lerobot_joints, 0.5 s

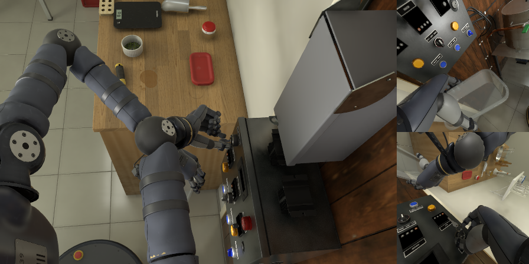R joints 108 -18 -92 78 -119 67 158, 507 263 1361, 87 -15 -48, -10 89 -45, 13, tips 15 27 124, 15 66 125, 6 43 74, -10 40 66, -22 39 60. L joints 34 79 -60 127 53 -41 29, 416 259 1094, -3 -6 -100, -88 47 0, 88, tips 16 6 124, 21 -103 125, 4 -91 125, -12 -92 122, -27 -92 108. Torso joints 931. Camera 370 -60 2036, 11 45 -88, 99 -9 7
{"right_j1.pos": 107.6, "right_j2.pos": -17.7, "right_j3.pos": -91.5, "right_j4.pos": 78.1, "right_j5.pos": -118.8, "right_j6.pos": 66.6, "right_j7.pos": 157.7, "right_grip.pos": 13, "right_thumb_x.pos": 14.8, "right_thumb_y.pos": 27.0, "right_thumb_z.pos": 124.3, "right_index_x.pos": 15.1, "right_index_y.pos": 66.4, "right_index_z.pos": 125.1, "right_middle_x.pos": 6.1, "right_middle_y.pos": 43.5, "right_middle_z.pos": 74.3, "right_ring_x.pos": -10.1, "right_ring_y.pos": 40.2, "right_ring_z.pos": 65.9, "right_little_x.pos": -21.6, "right_little_y.pos": 39.1, "right_little_z.pos": 59.7, "left_j1.pos": 34.3, "left_j2.pos": 78.7, "left_j3.pos": -60.1, "left_j4.pos": 127.0, "left_j5.pos": 52.9, "left_j6.pos": -40.7, "left_j7.pos": 29.2, "left_grip.pos": 92, "left_thumb_x.pos": 15.6, "left_thumb_y.pos": 6.4, "left_thumb_z.pos": 124.4, "left_index_x.pos": 20.8, "left_index_y.pos": -103.1, "left_index_z.pos": 125.1, "left_middle_x.pos": 4.1, "left_middle_y.pos": -90.9, "left_middle_z.pos": 125.4, "left_ring_x.pos": -12.4, "left_ring_y.pos": -91.7, "left_ring_z.pos": 121.5, "left_little_x.pos": -27.4, "left_little_y.pos": -92.3, "left_little_z.pos": 108.1, "t1.pos": 930.5}

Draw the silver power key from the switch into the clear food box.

{"right_j1.pos": 107.7, "right_j2.pos": -17.6, "right_j3.pos": -91.5, "right_j4.pos": 78.3, "right_j5.pos": -118.8, "right_j6.pos": 66.6, "right_j7.pos": 157.8, "right_grip.pos": 5, "right_thumb_x.pos": 14.9, "right_thumb_y.pos": 33.1, "right_thumb_z.pos": 124.3, "right_index_x.pos": 15.2, "right_index_y.pos": 61.5, "right_index_z.pos": 125.1, "right_middle_x.pos": 6.0, "right_middle_y.pos": 43.3, "right_middle_z.pos": 73.9, "right_ring_x.pos": -10.2, "right_ring_y.pos": 40.5, "right_ring_z.pos": 65.7, "right_little_x.pos": -21.4, "right_little_y.pos": 39.2, "right_little_z.pos": 59.7, "left_j1.pos": 34.4, "left_j2.pos": 78.7, "left_j3.pos": -60.1, "left_j4.pos": 127.0, "left_j5.pos": 52.9, "left_j6.pos": -40.7, "left_j7.pos": 29.2, "left_grip.pos": 77, "left_thumb_x.pos": 15.6, "left_thumb_y.pos": -9.3, "left_thumb_z.pos": 126.6, "left_index_x.pos": 20.4, "left_index_y.pos": -95.9, "left_index_z.pos": 127.1, "left_middle_x.pos": 4.9, "left_middle_y.pos": -85.8, "left_middle_z.pos": 125.3, "left_ring_x.pos": -12.4, "left_ring_y.pos": -90.7, "left_ring_z.pos": 121.6, "left_little_x.pos": -27.6, "left_little_y.pos": -93.9, "left_little_z.pos": 108.0, "t1.pos": 930.6}
